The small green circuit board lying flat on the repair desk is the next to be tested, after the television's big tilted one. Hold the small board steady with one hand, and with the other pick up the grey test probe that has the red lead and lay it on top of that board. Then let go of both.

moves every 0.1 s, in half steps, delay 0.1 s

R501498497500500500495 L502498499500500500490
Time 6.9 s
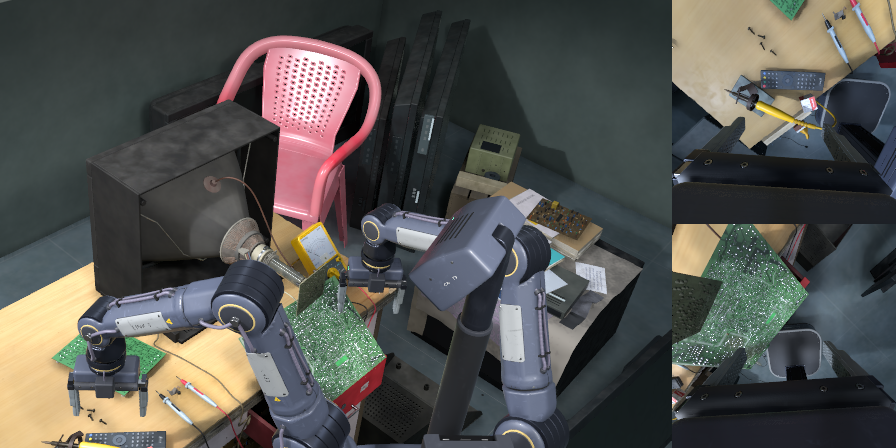C537 R552816594500600500600500508110e606731544 L429826518500600500600500508110e491725495

R491500493501496502500 L499502509
R472502483501492504487 L493506526503498501474
R449506473503486503500 L486512546507496502500
R427508462504482505487 L479516562509494501460
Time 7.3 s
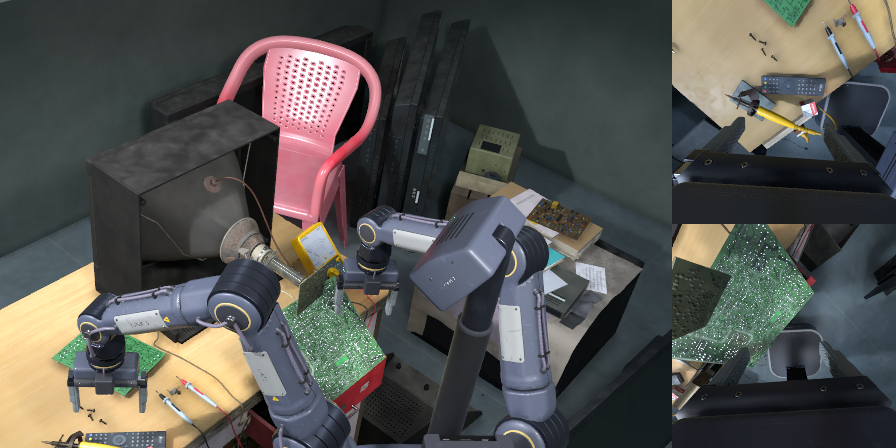C537 R547816592499600500599501513097e605731544 L428827523500600501600500509103e489726496

R416510455505478507500 L477518569509494501471
R408510452505474509491 L477518573510494503468
R406510451506474510500 L476516571510496503500
R406510451505476509490 L476516571510496503478
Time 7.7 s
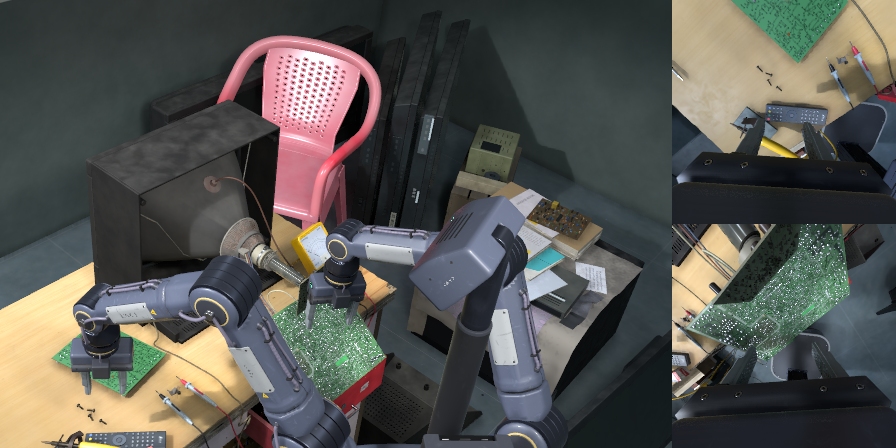C537 R528819582494600503595505530078e597733542 L422831538499600508599500514049e482729502

R403510450505474509500 L477518573509494501500
R407510453507474508491 L476520571509494501475
R407510453506474510500 L476520571510494503500
R406512451505474509488 L476522571510494505482
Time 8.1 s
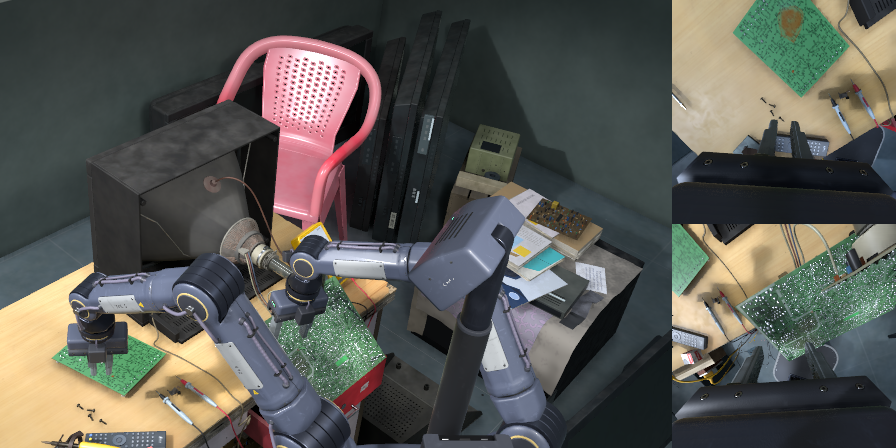C537 R507821572487599506587509548059e585737540 L416836554498599514598500518011e475735509

R407516453505472509500 L478528571510494503500
R410522456508470510497 L478534566509494501500
R418532465514474514500 L480540559
R427544477521482515500 L484548553
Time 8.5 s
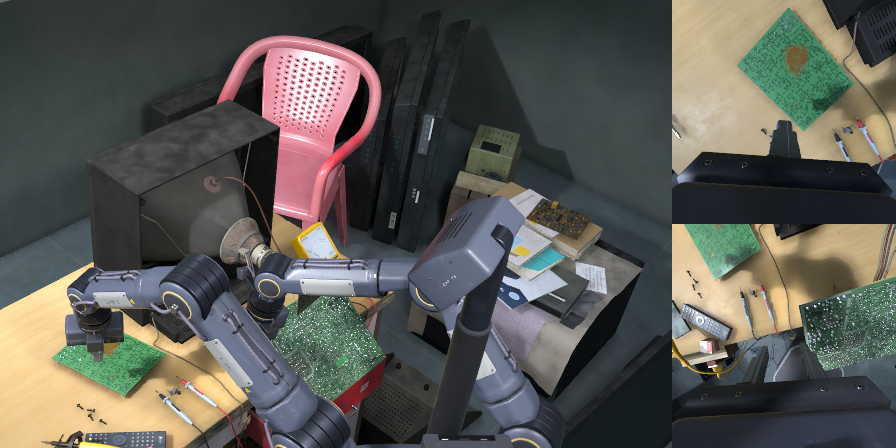C537 R486826562479597508574511566044e573745538 L411843570496598520598500522000e468742517

R441554491526490518500 L486552542
R452562499531494520500 L489554532
R465566509531496520500 L493546522
R473568515531496520500 L496534517
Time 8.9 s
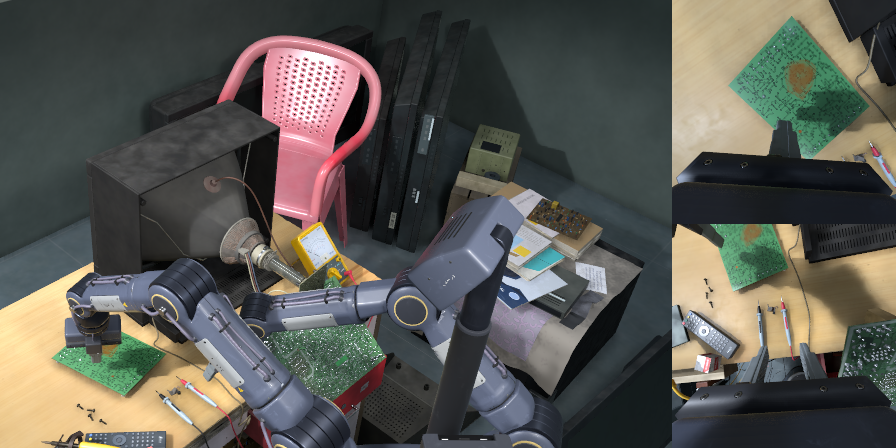C537 R473839560465590525568506574044e563750531 L408855579496598520598500522000e462752526

R481562518529496519500 L497518510
R484556515527496515500
R488544513522498513500
R493534509517498511500
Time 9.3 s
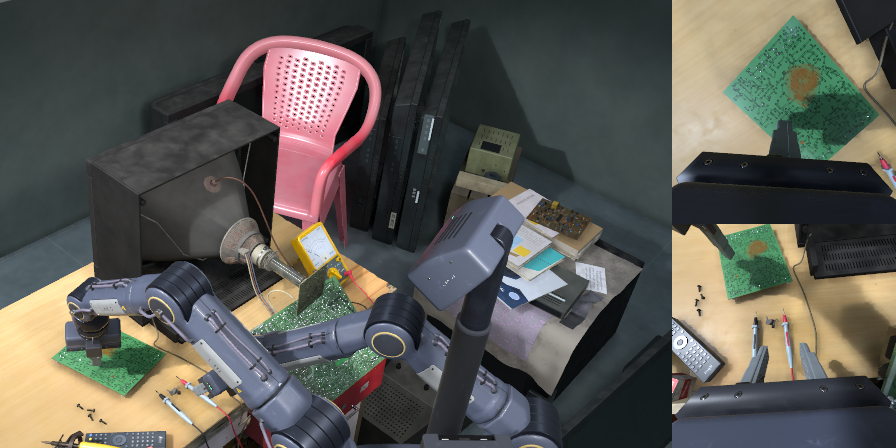C537 R468853564454579541565498576044e554756519 L407859581496598520598500522000e460756528

R498518507509500507500
hold
R503498501503500501500
R502498499
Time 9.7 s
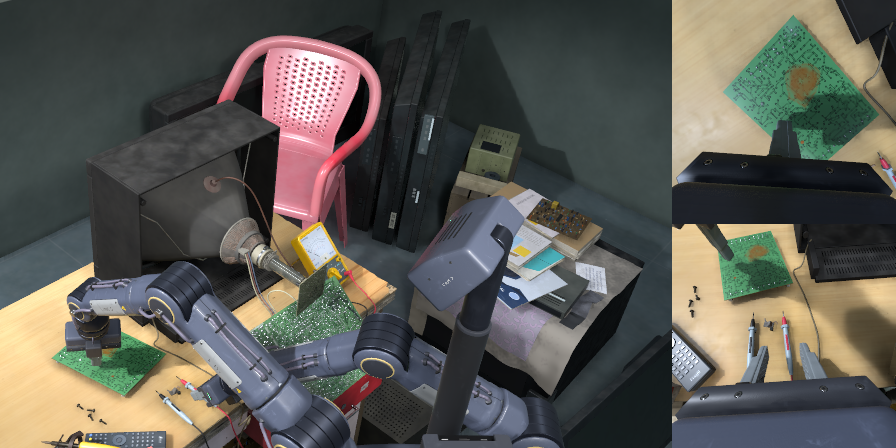C537 R467856565451575545565497576044e550761512 L407859580496598520598500522000e460756528

hold
hold
L504498499
R503496497 L503496497
L503496497
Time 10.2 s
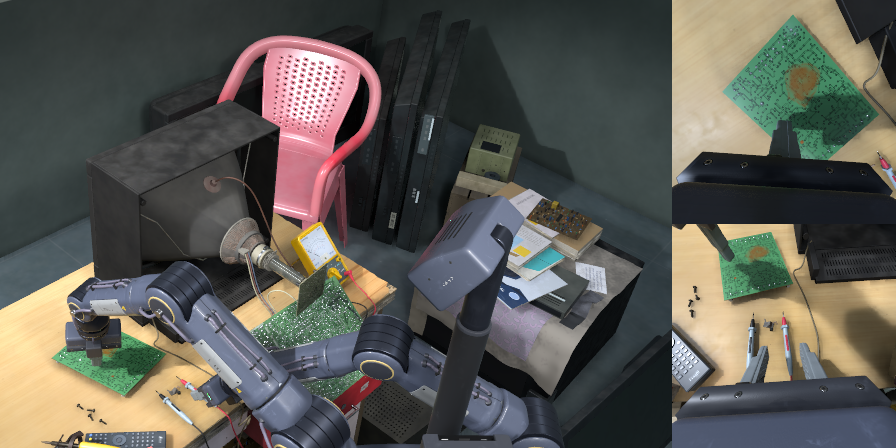C537 R467856565451574545564496577044e550762511 L407859580496598520598500522000e460756528

hold
R504498499
L502496499
L502498499
L502510499
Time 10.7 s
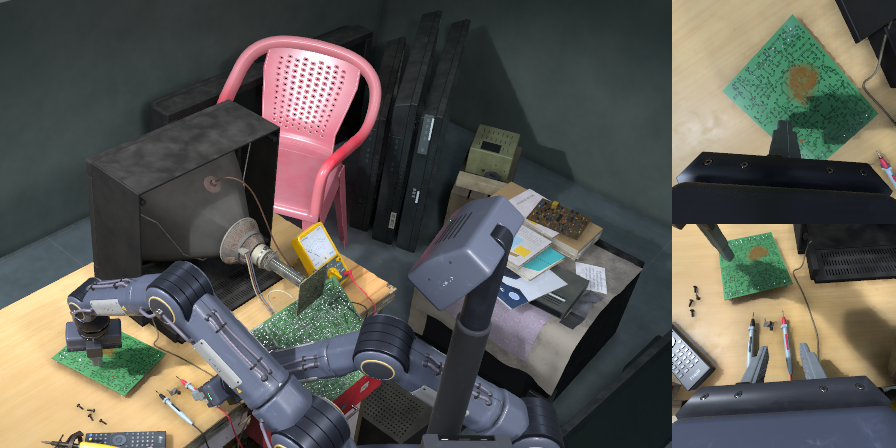C537 R468856565450574545564496577044e550761511 L407858580496598520598500522000e461756528

L502522499
L501520497
L501512497
L504504499
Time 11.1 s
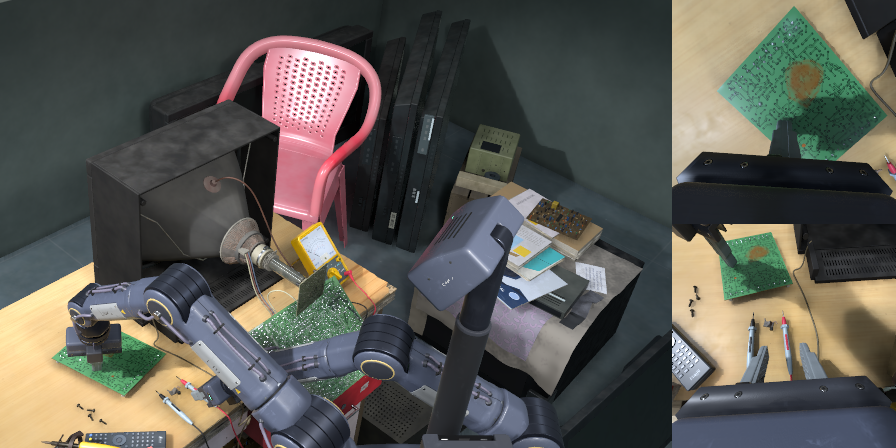C537 R468856565451574545564496577044e550761511 L407862580496598520598500522000e459758529

L504504499
hold
L504504499500500500500
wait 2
Re502498516
Re506496528
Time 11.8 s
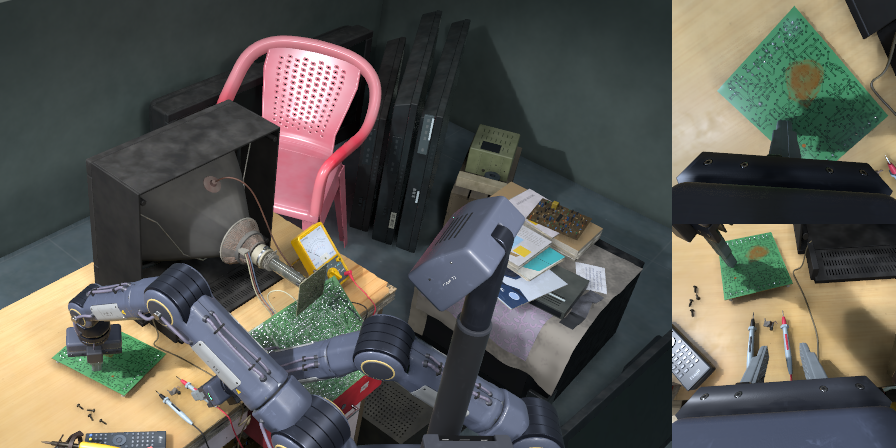C537 R468856565451574545564496577044e550761511 L407862580495598520598500522000e459758529

Re507496529
Re509496533
Re508496538
Re509498539
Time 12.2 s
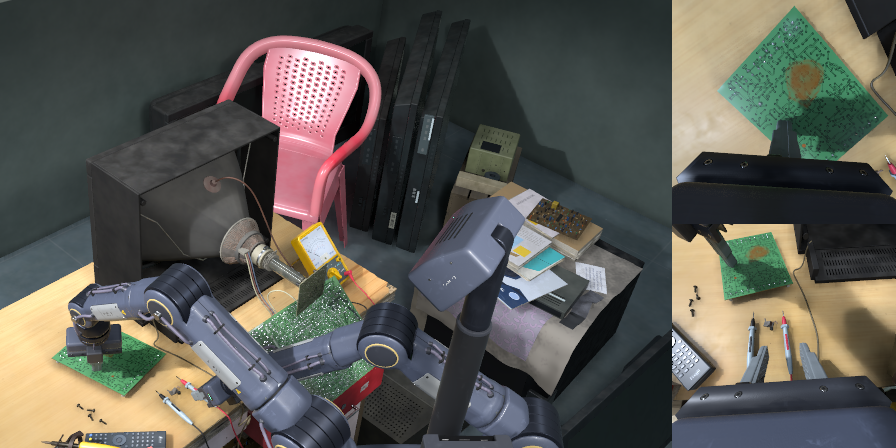C537 R468856565451574545564496576044e552760517 L407862580495598520598500522000e459758529

Re510502543
R502500499e513504551
R502500499500500500483e514506553
R503500501504500505500e505506524
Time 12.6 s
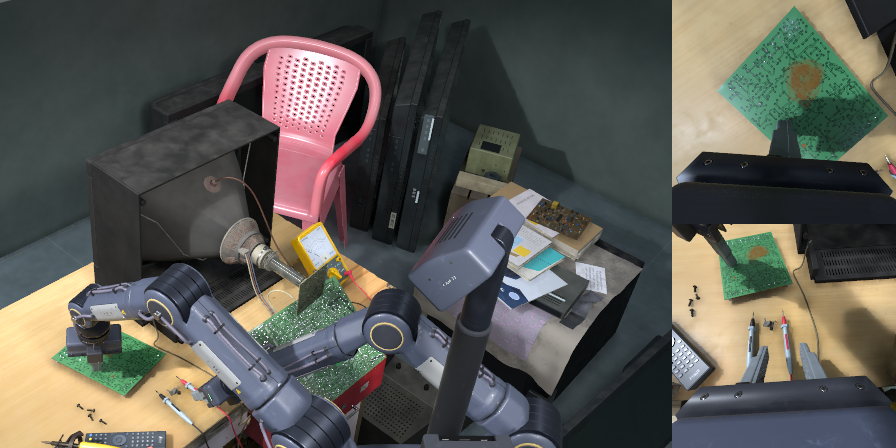C537 R468856565451574545564496576044e554760526 L407862580495598520598500522000e459758529

R504506500508498510500e494502485
R507512497511496513500e485502461
R511514500515496516500e482508460
R511518502515496516500e486514482
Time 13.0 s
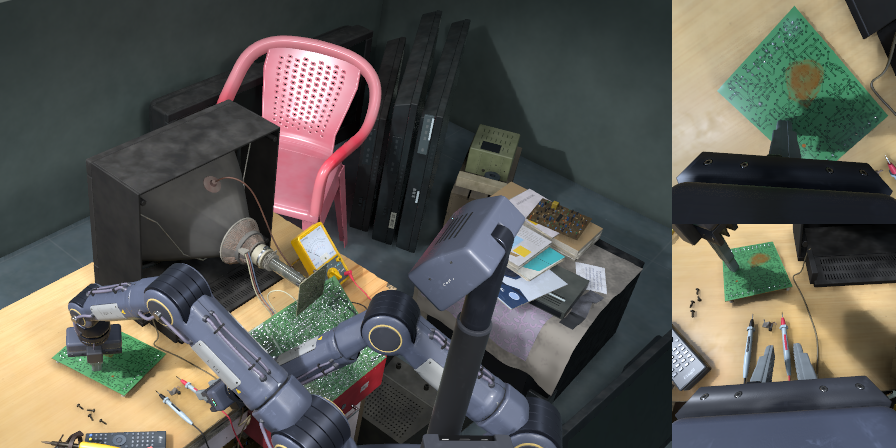C537 R468858565444567549563496577027e553760525 L407862580495598520598500522000e459758529

R508518499511496513500
R506520498506498510500
R503522497
R502516499
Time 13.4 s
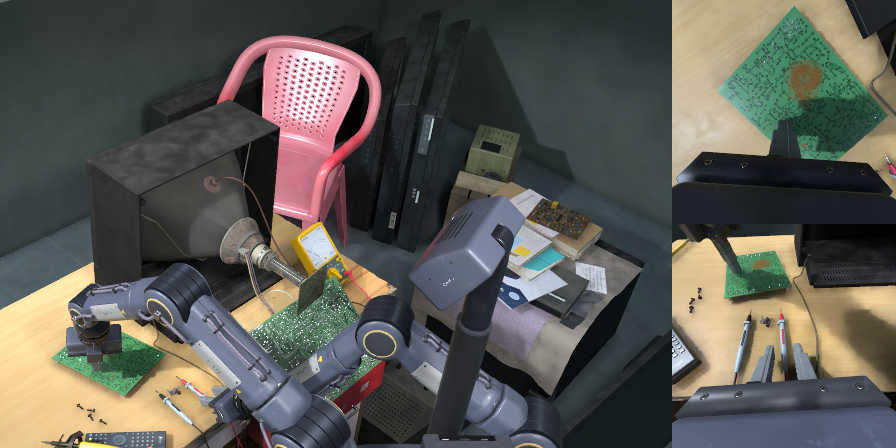C537 R470863565438559552562496578027e551764526 L407862580495598520598500522000e459758529

hold
R501500497
R501498497500500500473
hold
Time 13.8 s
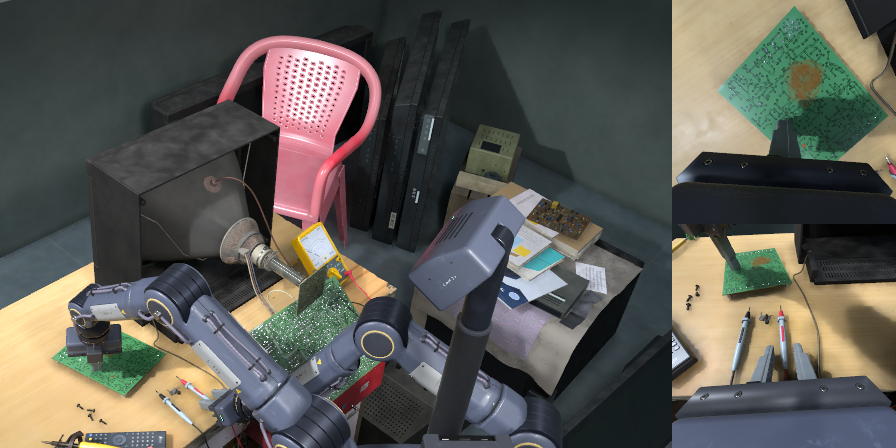C537 R470864565438559552562496578027e551766527 L407862580495598520598500522000e459758529

hold
hold
hold
hold
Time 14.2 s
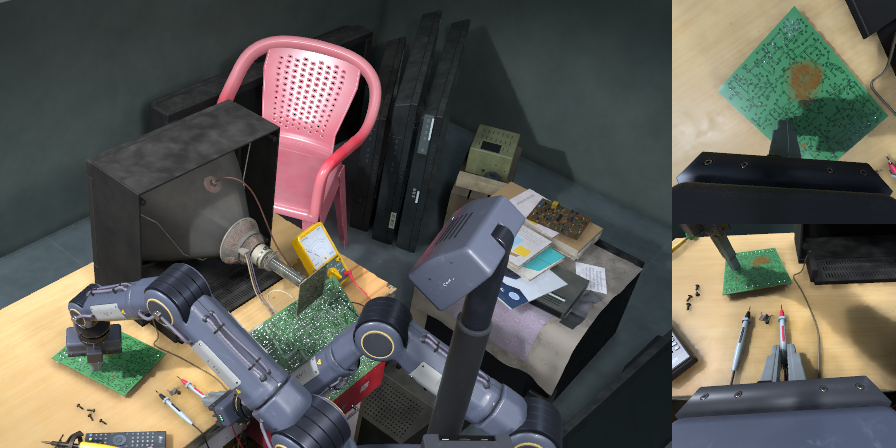C537 R470864565438559552562496578009e551766527 L407862580495598520598500522000e459758529

R494482500
R484464502
R469450508
R455444515500498500500e497492469
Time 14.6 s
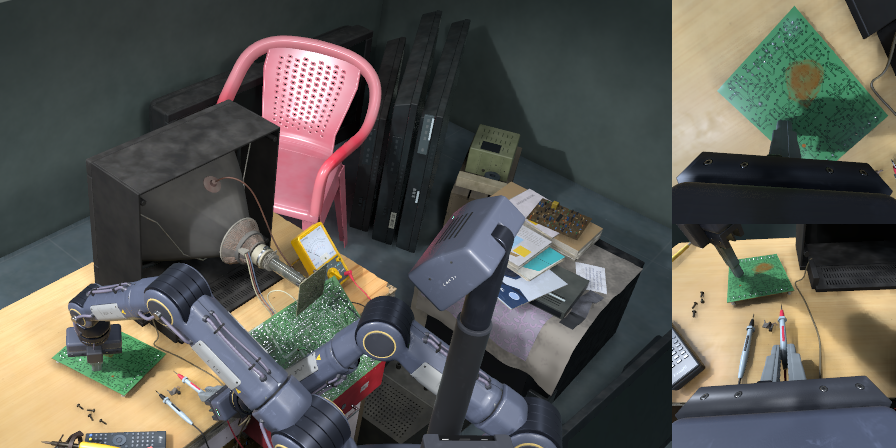C537 R467860566438559552562496578009e551764525 L407862580495598520598500522000e459758529

R434450523498492501500
R420466531499484503500
R419482534499482503500e494554567
R421492535497484503500e503572595
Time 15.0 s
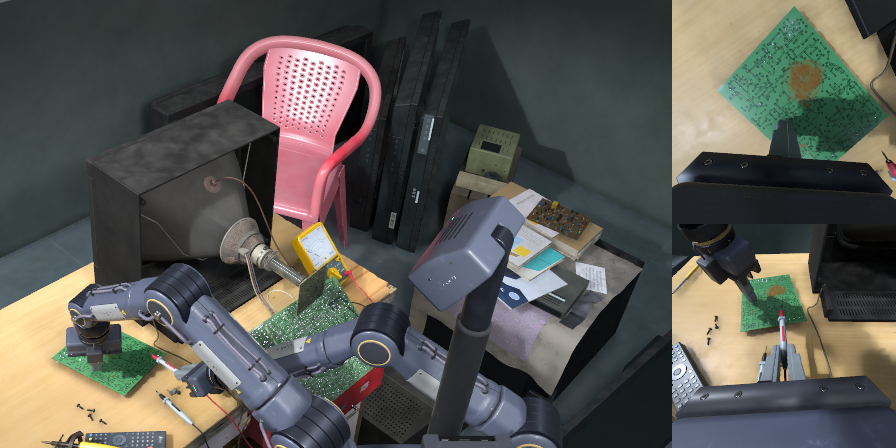C537 R451851571434559546555497583009e550766524 L407862580495598520598500522000e459758529

R428496534497484503500
R431500533497482503500
R447512529499488503500
R463528527501494502500
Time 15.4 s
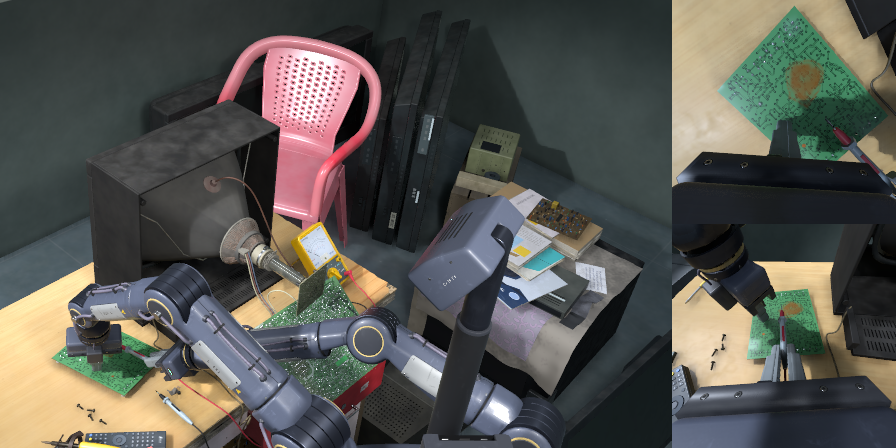C537 R435850578428559537545500589009e550785542 L407862580495598520598500522000e459758529

R480538514500498500500
R497540508
R503532501
R504524499
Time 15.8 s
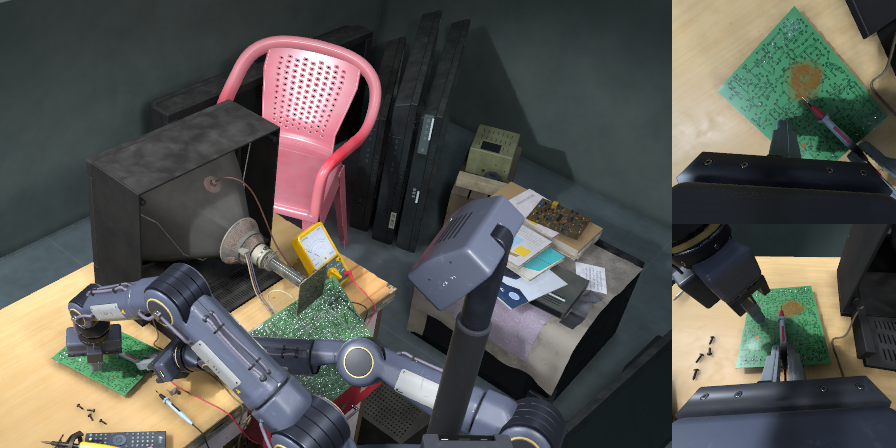C537 R431858582427559535544500590009e548802542 L407862580495598520598500522000e460758529

R503514497
hold
hold
hold
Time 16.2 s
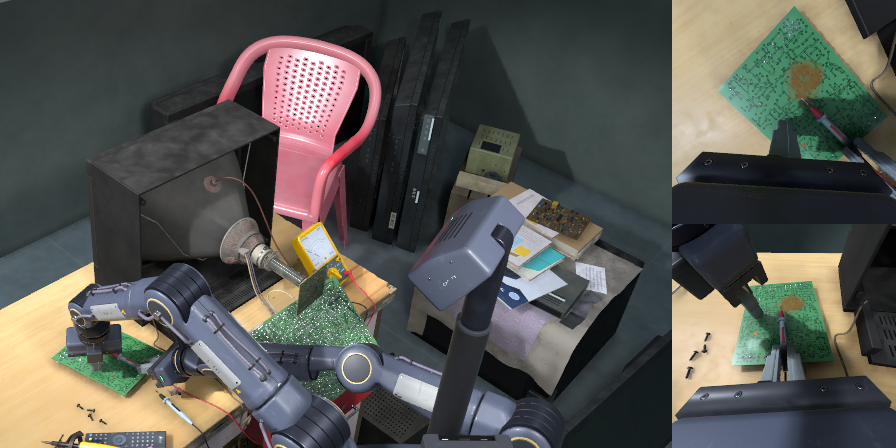C537 R431861582427559535544500590009e547806541 L407862580495598520598500522000e459758529

hold
R506500498
hold
R506500498
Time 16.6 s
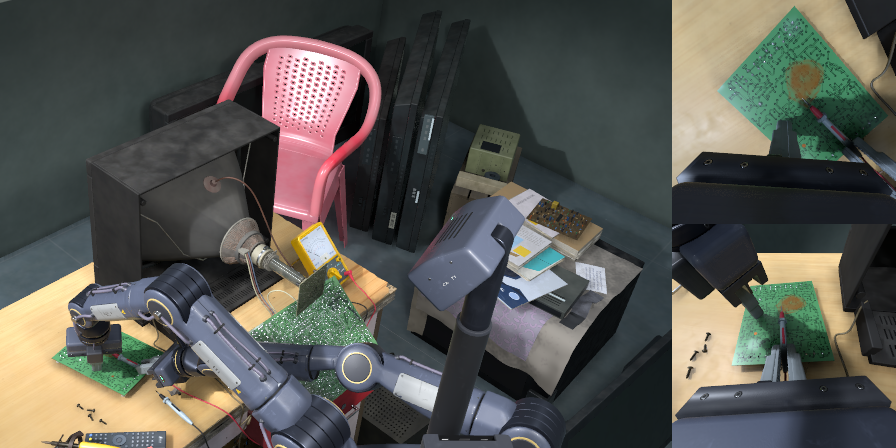C537 R431861581427559535544500590009e547805541 L407862580495598520598500522000e459758529

hold
hold
R505500496500500500517
hold
hold
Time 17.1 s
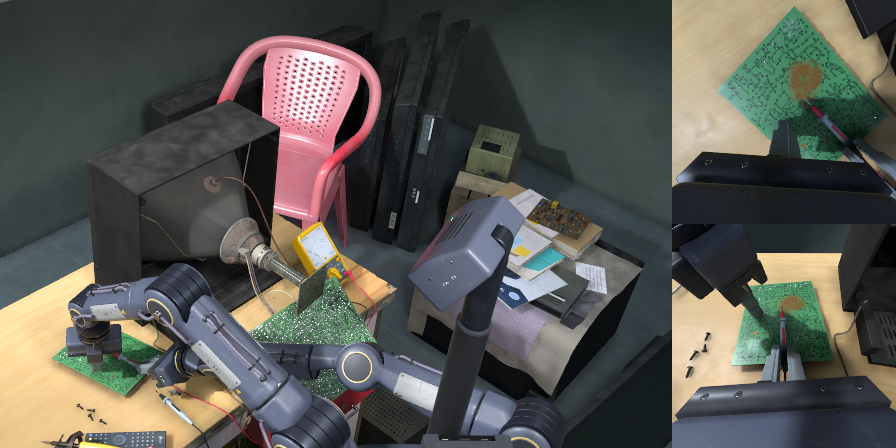C537 R431861581427558536544500590009e547805542 L407862580495598520598500522000e459758529

hold
R504500499
hold
hold
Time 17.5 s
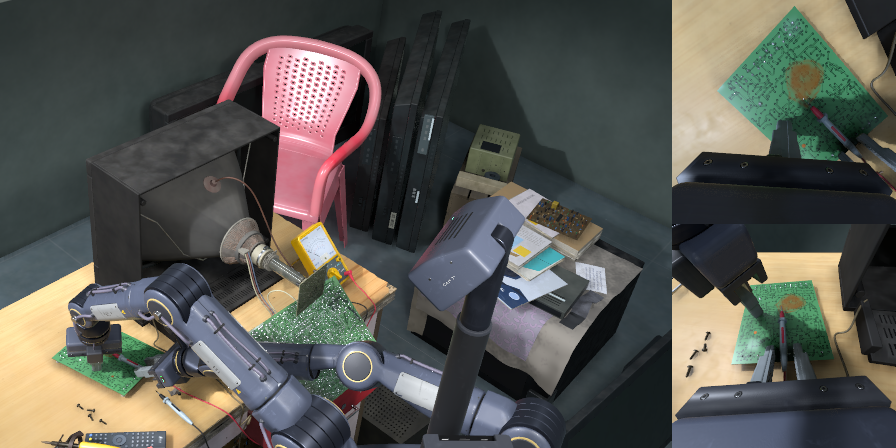C537 R431861581427558536544500590026e547805542 L407862580495598520598500522000e459758529

hold
R505484496500500500505
R507466495500500500518 L504500499500500500510
R509442496 L504484499500500500509
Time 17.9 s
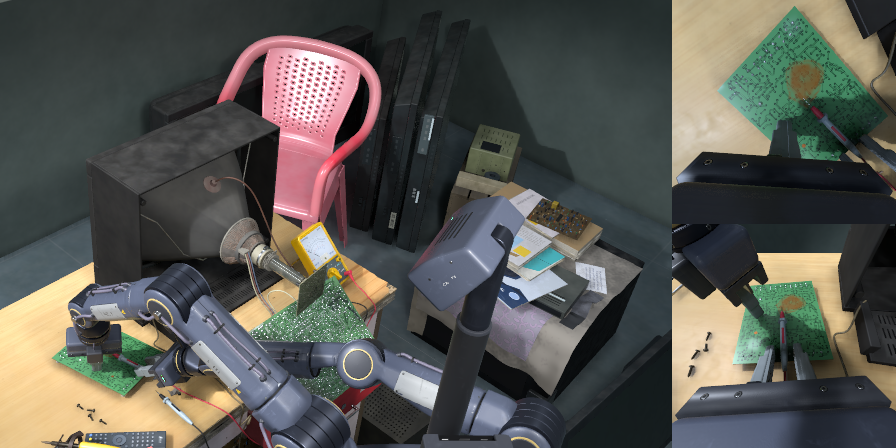C537 R432859581427559536544500590026e548804542 L407862580495598520598500522000e459758529

R515434494500500500540 L501464497500500500530
R521428494500500500540 L495436493
R528432494500500500540 L487422488500500500540
R526444494500500500535 L478418483500500500540
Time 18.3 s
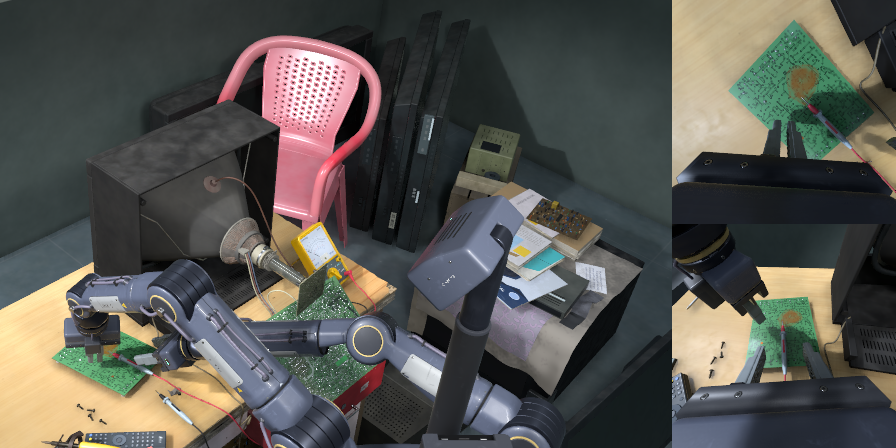C537 R435845581427558536544500590060e550789545 L406853580495598520598500522011e461754527

R519460495 L472424479500500500540
R509482496 L476440482500500500540
L482456486500500500530
R504498499 L491476493
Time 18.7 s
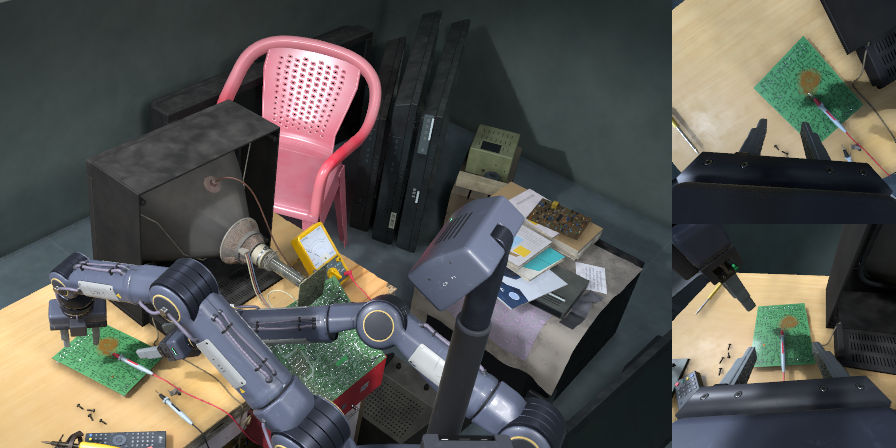C537 R438839580427559536544500590087e554779546 L401839576495598520598500522049e463750523

hold
hold
hold
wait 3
R501498497
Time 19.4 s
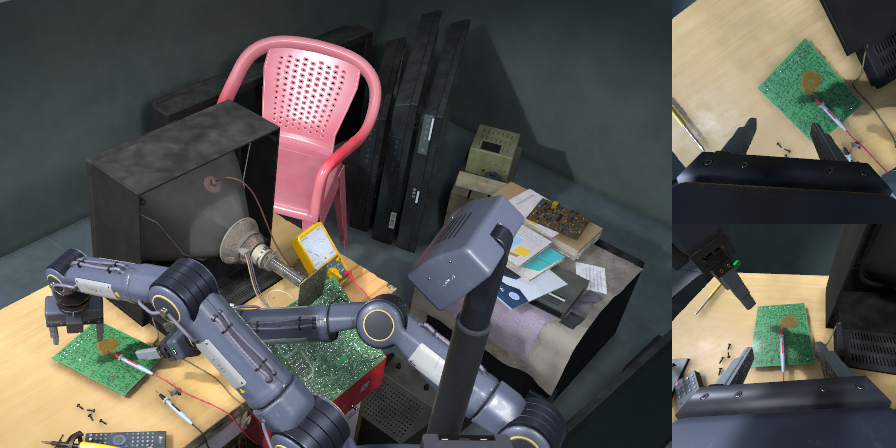C537 R438839580427559536544500590088e554779546 L400837575495598520597500522077e463750522

R501496497
R501496497
L501496497
hold
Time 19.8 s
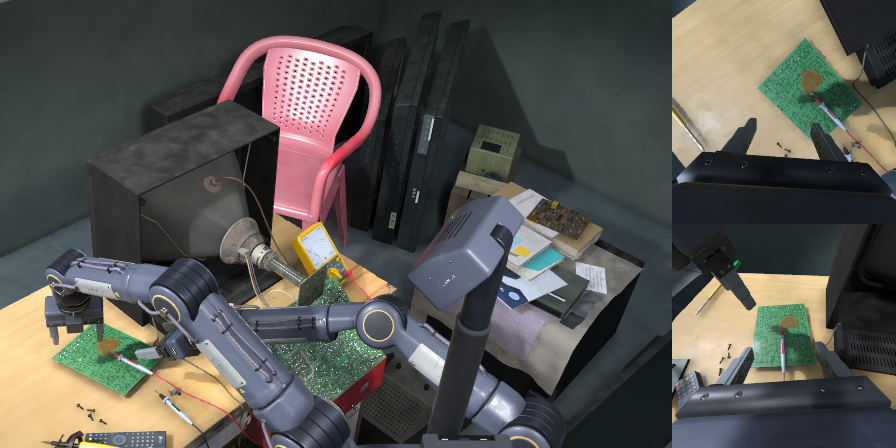C537 R437838580427559536544500590088e554779546 L400837575495598520597500522077e463750522

hold
hold
hold
hold
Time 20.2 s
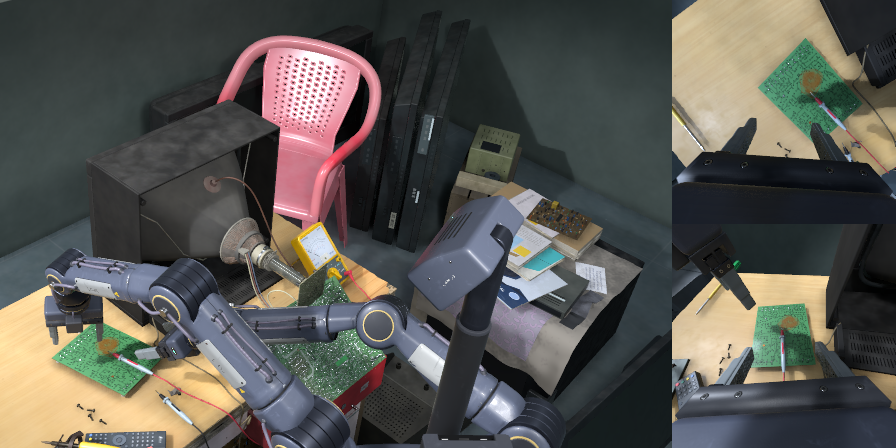C537 R437838580427559536544500590088e554779546 L400837575495598520597500522077e463750522

hold
hold
hold
hold
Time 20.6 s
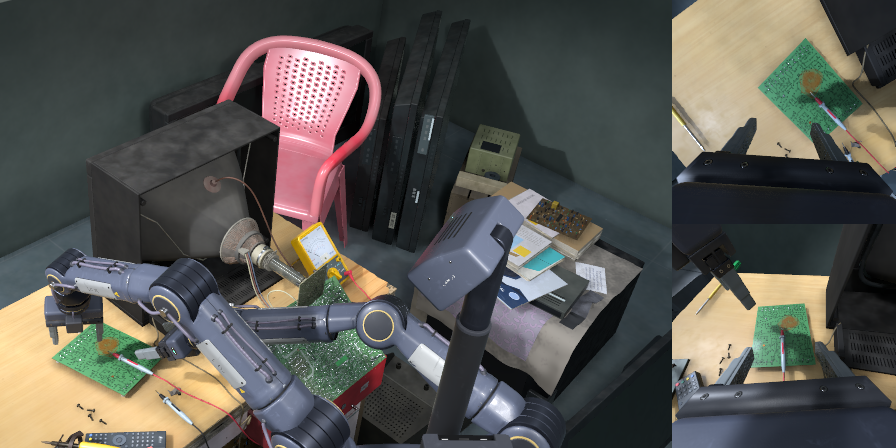C537 R437838580427559536544500590088e554779546 L400837575495598520597500522077e463750522

done
